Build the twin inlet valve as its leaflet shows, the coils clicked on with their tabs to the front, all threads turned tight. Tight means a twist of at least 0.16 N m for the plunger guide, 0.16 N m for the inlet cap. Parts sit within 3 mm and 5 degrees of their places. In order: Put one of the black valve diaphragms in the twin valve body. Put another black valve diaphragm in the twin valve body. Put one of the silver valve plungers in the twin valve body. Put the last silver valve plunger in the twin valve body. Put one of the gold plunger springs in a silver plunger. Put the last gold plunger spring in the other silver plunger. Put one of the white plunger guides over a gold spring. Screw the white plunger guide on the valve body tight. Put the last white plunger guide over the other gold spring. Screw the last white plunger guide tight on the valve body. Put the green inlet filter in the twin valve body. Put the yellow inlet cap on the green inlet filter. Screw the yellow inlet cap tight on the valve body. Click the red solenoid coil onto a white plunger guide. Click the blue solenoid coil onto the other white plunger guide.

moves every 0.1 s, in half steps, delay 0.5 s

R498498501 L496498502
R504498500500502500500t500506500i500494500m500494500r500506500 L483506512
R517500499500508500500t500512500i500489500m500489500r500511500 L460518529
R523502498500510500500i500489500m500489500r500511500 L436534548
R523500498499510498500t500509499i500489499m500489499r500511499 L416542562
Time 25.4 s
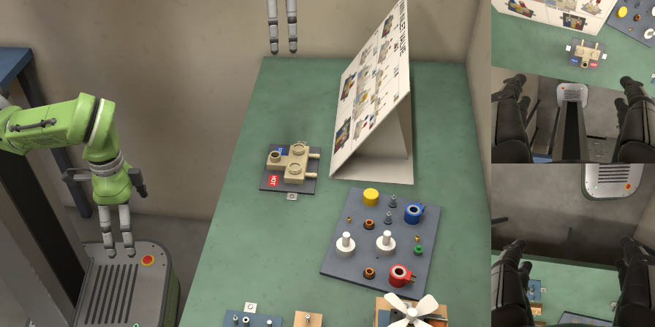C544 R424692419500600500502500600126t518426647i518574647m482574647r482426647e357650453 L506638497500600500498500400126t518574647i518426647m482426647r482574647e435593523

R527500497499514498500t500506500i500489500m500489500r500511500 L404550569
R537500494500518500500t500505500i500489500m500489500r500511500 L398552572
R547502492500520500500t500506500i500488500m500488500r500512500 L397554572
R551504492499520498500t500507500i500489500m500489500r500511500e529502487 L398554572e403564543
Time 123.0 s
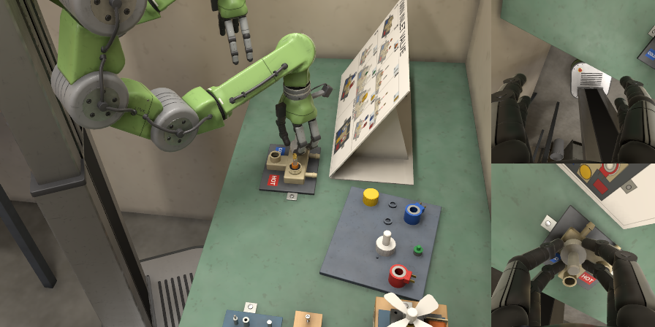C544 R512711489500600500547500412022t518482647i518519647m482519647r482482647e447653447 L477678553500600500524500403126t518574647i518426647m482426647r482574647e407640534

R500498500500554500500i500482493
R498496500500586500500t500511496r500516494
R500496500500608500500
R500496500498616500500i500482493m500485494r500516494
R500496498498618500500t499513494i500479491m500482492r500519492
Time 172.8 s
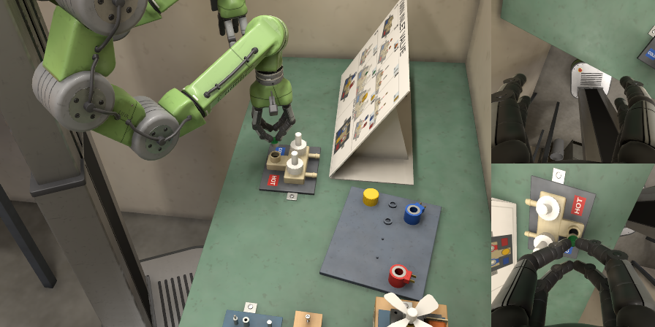C544 R497701488500600500400500494004t518491647i518510647m482506646r482494646e438653441 L477678553500600500524500403126t518574647i518426647m482426647r482574647e407641534

R500500498
hold
hold
hold
R500512498499500506500
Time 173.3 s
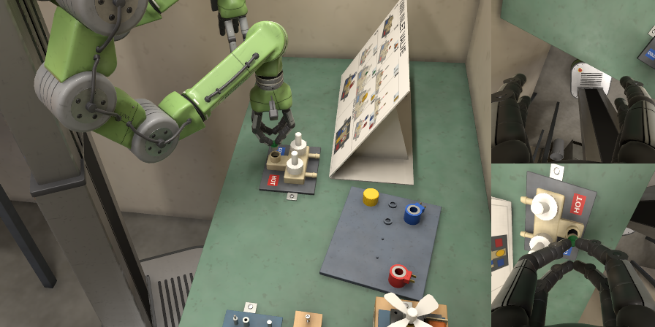C544 R497703488500600500400500493004t518491647i518510647m482506646r482494646e438654441 L477678553500600500524500403126t518574647i518426647m482426647r482574647e407641534

R500522498498500510500
R500524500499500508500
R500522500
R498520498
R498516498
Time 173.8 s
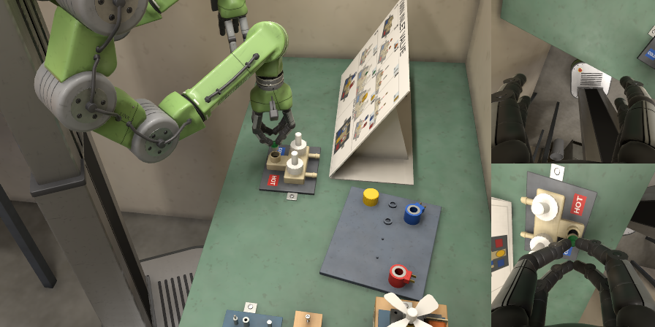C544 R497703488499600500400499493004t518491647i518510647m482506646r482494646e439654441 L477678553500600500524500403126t518574647i518426647m482426647r482574647e407641534

R498508500
hold
hold
Rt500505498i500492497m500495498r500505498
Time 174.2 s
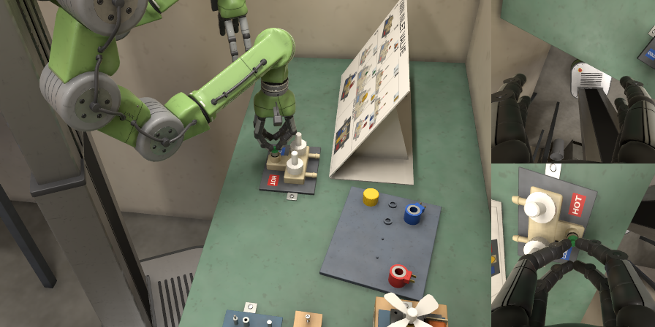C544 R497709488494600499400494493003t518491647i518510647m482506646r482494646e440655442 L477678553500600500524500403126t518574647i518426647m482426647r482574647e407641534

Rt500502499i500497499m500498499r500502499
Rt500499500i500501500m500501500r500499500
Rt500499500i500501500m500501500r500499500
Rt500498500i500502500m500502500r500498500
Rt500498500i500502500m500503500r500497500
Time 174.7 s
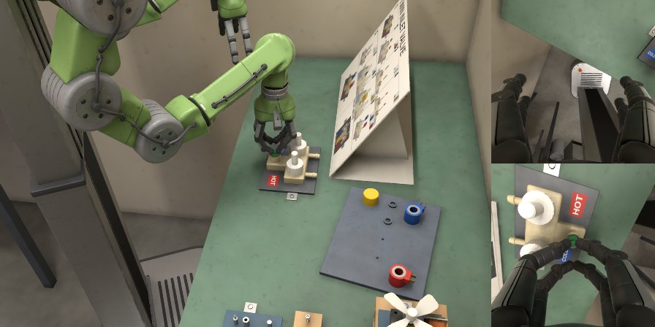C544 R497710488494600500400494493003t518491647i518510647m482506646r482494646e440656442 L477678553500600500524500403126t518574647i518426647m482426647r482574647e407641534

Rt500495500i500505500m500506500r500494500
Rm500507501r500493501
Ri500503500
hold
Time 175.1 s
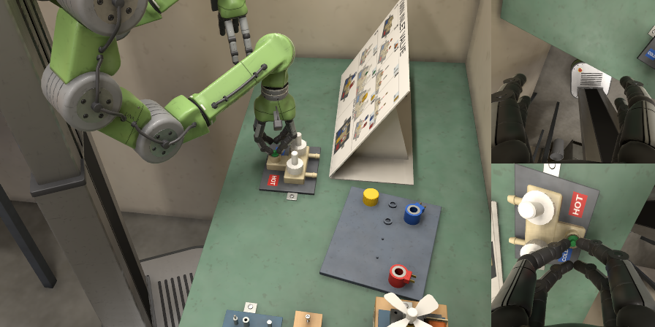C544 R497710488494600500400494493007t518489647i518512647m482508646r482492646e440656442 L477678553500600500524500403126t518574647i518426647m482426647r482574647e407641534

Ri500500499m500502500r500498500
hold
hold
hold
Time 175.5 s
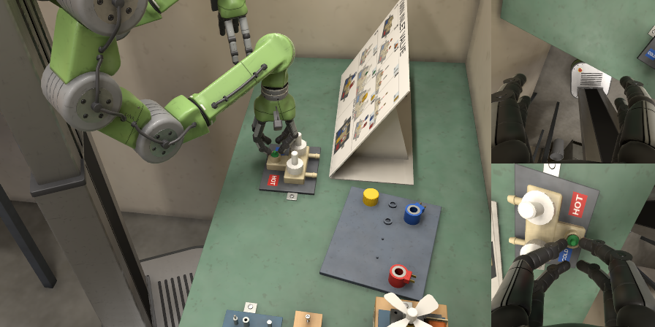C544 R497710488494600500400494493015t518485647i518516647m482513646r482487646e440656442 L477678553500600500524500403126t518574647i518426647m482426647r482574647e407641534

R498476498t500497500i500502500m500503500r500497500
R503450493t500495500i500505500m500505500r500495500
R522436472
R544438447500500498500
R567460423
R584486404499498496500
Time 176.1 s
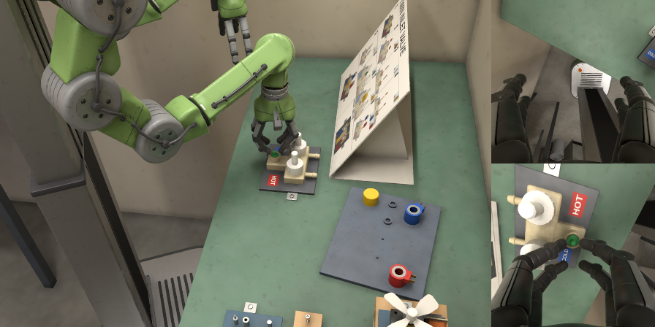C544 R497709488494600499400494493017t518484647i518517646m482516646r482484646e440655442 L477678553500600500524500403126t518574647i518426647m482426647r482574647e407641534

R594500399499498496500
R596502402499498496500
R606500415
R613502430499500494500
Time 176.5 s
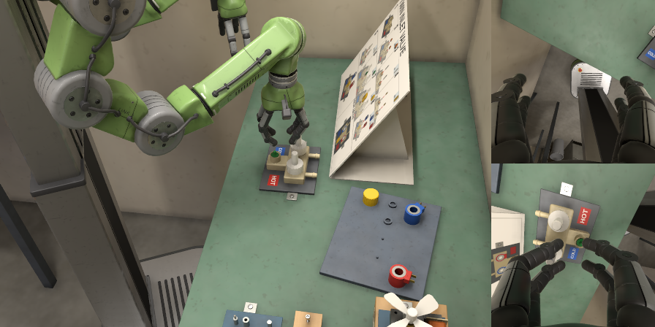C544 R506697478495600500400495493026t518479647i518521646m482521647r482479646e443650443 L477678553500600500524500403126t518574647i518426647m482426647r482574647e407641534

R613514448
R602530464497500494500
R564544480
R525552492499500496500
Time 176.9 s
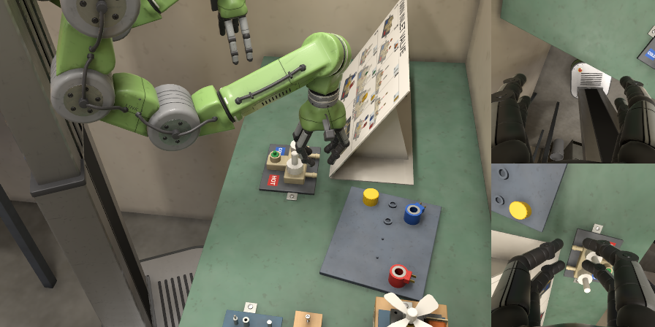C544 R524697460497600501400497492026t518479647i518521646m482521647r482479646e450649443 L477678553500600500524500403126t518574647i518426647m482426647r482574647e407641534

R502536500
hold
hold
hold
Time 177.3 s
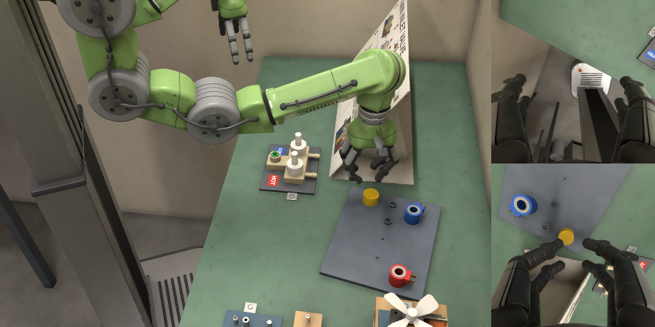C544 R547702450499600500400499492026t518479647i518521646m482521647r482479646e470647443 L477678553500600500524500403126t518574647i518426647m482426647r482574647e407641534

hold
hold
hold
R498498500
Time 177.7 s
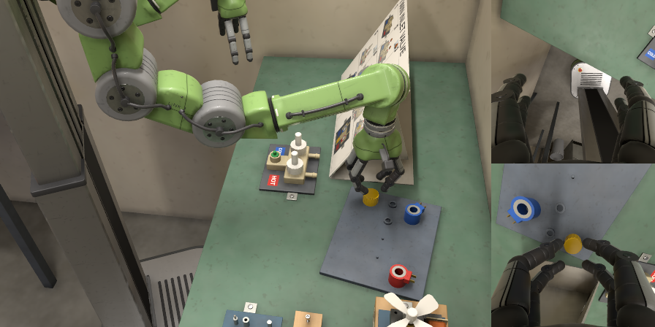C544 R548708449500600500400500492026t518479647i518521646m482521647r482479646e472648442 L477678553500600500524500403126t518574647i518426647m482426647r482574647e407641534

R498498500
hold
hold
hold
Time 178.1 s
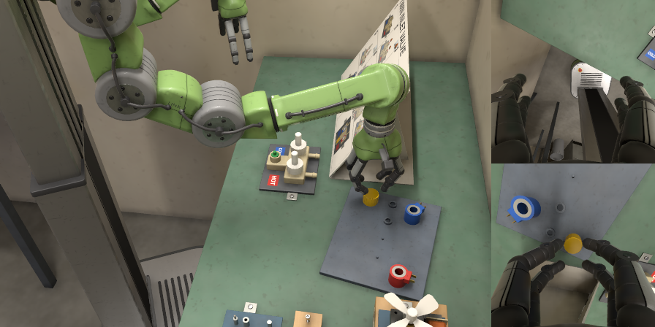C544 R549708450500600500400500492026t518479647i518521646m482521647r482479646e472648443 L477678553500600500524500403126t518574647i518426647m482426647r482574647e407641534

R498522500
R498542500
R498542500
R500530500
R498516500
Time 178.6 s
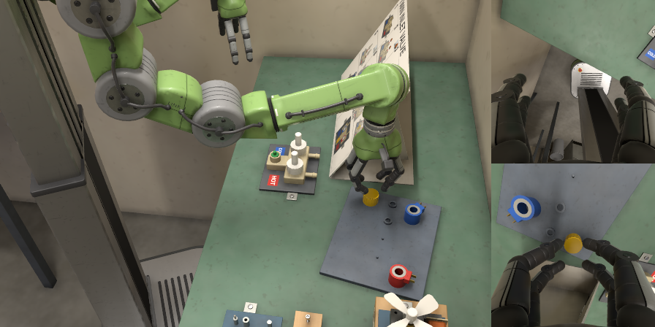C544 R549708450500600500400500492026t518479647i518521646m482521647r482479646e472648443 L477678553500600500524500403126t518574647i518426647m482426647r482574647e407641534

R498504498
hold
hold
R498498500
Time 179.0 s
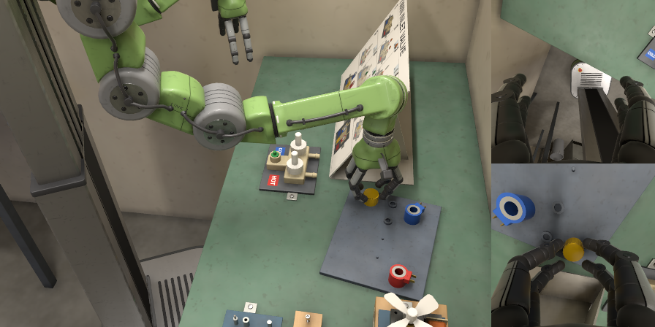C544 R549716450500600500400500492026t518479647i518521646m482521647r482479646e472650443 L477678553500600500524500403126t518574647i518426647m482426647r482574647e407641534

hold
hold
hold
hold
Rt500506500i500495500m500495500r500505500
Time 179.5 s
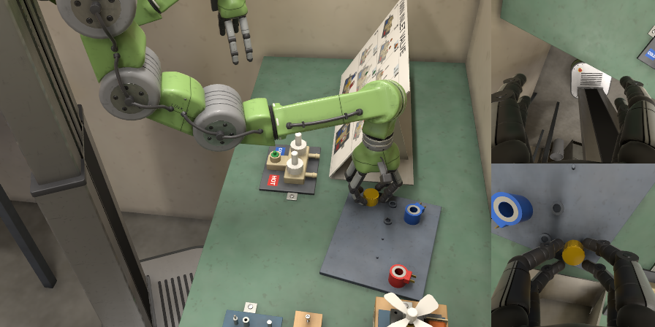C544 R549717450500600500400500492026t518479647i518521646m482521647r482479646e472651443 L477678553500600500524500403126t518574647i518426647m482426647r482574647e407641534

hold
Rt500506500
Rt500506500i500495500m500495500r500505500
Rt500506500i500495500m500495500r500505500
Rt500501499i500495500m500498500r500505500
Ri500500499m500501500r500505500
Rt500505498i500496498m500495498r500503498
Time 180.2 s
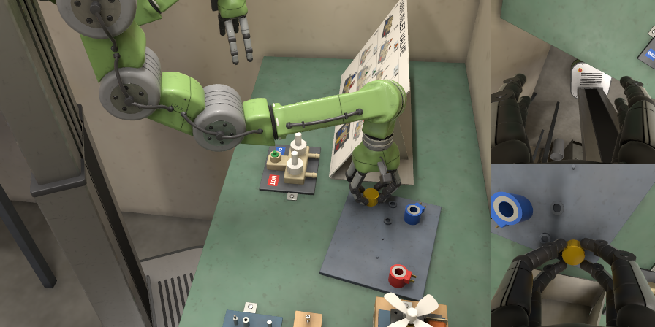C544 R549717450500600500400500492016t518485647i518517646m482517647r482483646e472651443 L477678553500600500524500403126t518574647i518426647m482426647r482574647e407641534

Rt500511496i500489495m500487495r500510495
Rt500515495i500482493m500480492r500516493
Rt500511496i500485494m500484494r500512495
Rm500486494r500512495
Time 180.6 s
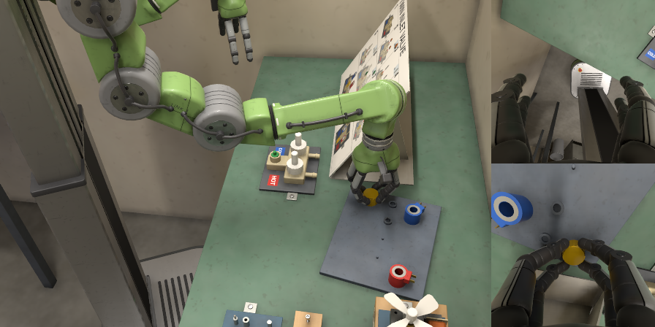C544 R549717450500600500400500492011t518487647i518514647m482515647r482487647e472651443 L477678553500600500524500403126t518574647i518426647m482426647r482574647e407641534

Ri500487495
Rr500513495
hold
R498484500
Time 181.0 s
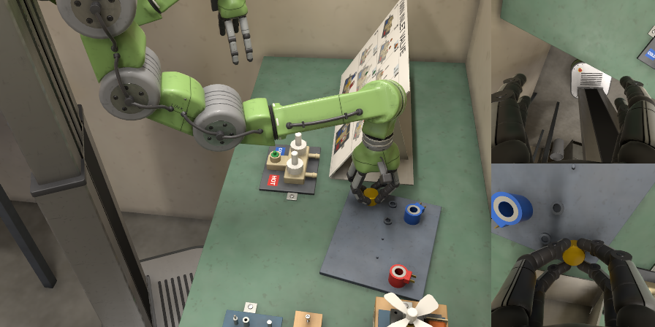C544 R549717450500600500400500492005t519491646i518512646m482512646r482489646e472651443 L477678553500600500524500403126t518574647i518426647m482426647r482574647e407641534

R498462500
R496436501500498500500
R494412501500496500500
R473410506500478500500t499511495i500486494m500485493r500514493
R436428516500444500500t499512494i500484493m500483492r500516492
R409456526500416502500t499513494i500482492m500481491r500518491
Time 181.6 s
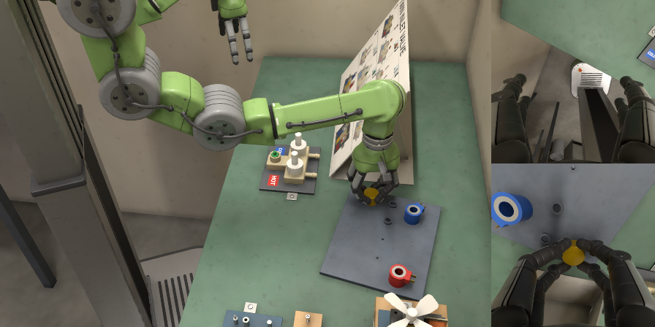C544 R549716450500600500400500492005t519491646i518512646m482512646r482489646e472651443 L477678553500600500524500403126t518574647i518426647m482426647r482574647e407641534

R398480534500402502500
R401496542498396502500r500517492
R413502550498392502500
R424502556500392502500
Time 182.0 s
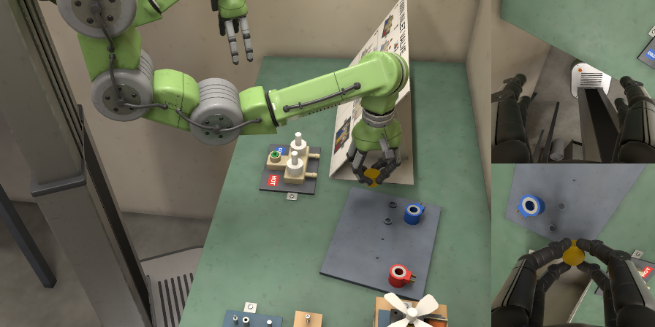C544 R547699450501600500401501485005t519491646i518512646m482512646r482489646e470647443 L477678553500600500524500403126t518574647i518426647m482426647r482574647e407641534

R428502560500392502500
R433500561500394502500
R435500563500394502500
R435504563500396502500
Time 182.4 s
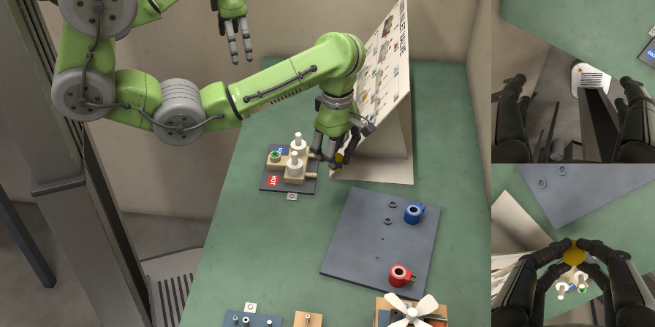C544 R527694457501600500432501427004t519492646i518512646m482512646r482490645e452646442 L477678553500600500524500403126t518574647i518426647m482426647r482574647e407641534

R437510562502396502500
R449524550502416502500
R468542529502448502500
R484542513500476502500
